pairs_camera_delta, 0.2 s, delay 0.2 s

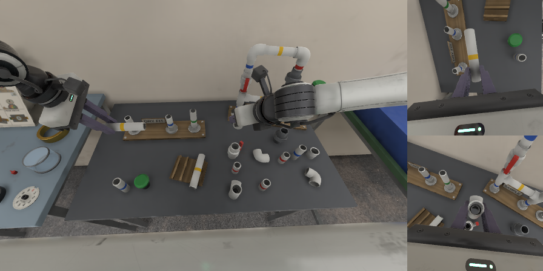R 119 -60 530, -17 -1 99, 96 -22 16, 33. L -300 -30 488, 16 35 92, 4 93 -36, 25. Base. Head -2 54. Camera 572, 0 -58 -81

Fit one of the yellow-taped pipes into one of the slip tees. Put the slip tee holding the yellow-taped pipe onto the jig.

R: position x=-63 y=+6 z=-6 rotation rx=+0.0 ry=-10.7 rz=-14.3 grip=-10 | L: position x=+0 y=+0 z=+0 rotation rx=+0.0 ry=+0.0 rz=-0.1 grip=-25 | base forward=+0 left=+0 turn_left=+0.0
